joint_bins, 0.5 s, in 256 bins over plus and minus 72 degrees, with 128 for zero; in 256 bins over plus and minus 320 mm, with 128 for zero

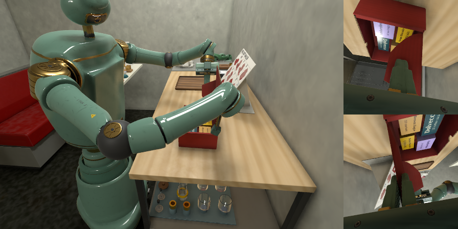R joints 82 32 -61 73 139 -83 -37, 606 -75 974, -1 82 -57, -100 -2 -2, 6. L joints 76 40 -50 89 130 -100 -17, 565 142 972, 3 -65 -76, 100 1 3, 0. Torso joints 248. Base. Camera 545 -696 1300, -16 85 -50, 99 16 -4

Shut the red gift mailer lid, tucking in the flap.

127 128 128 129 128 129 127 0 127 128 128 130 126 130 129 0 128 128 128 128
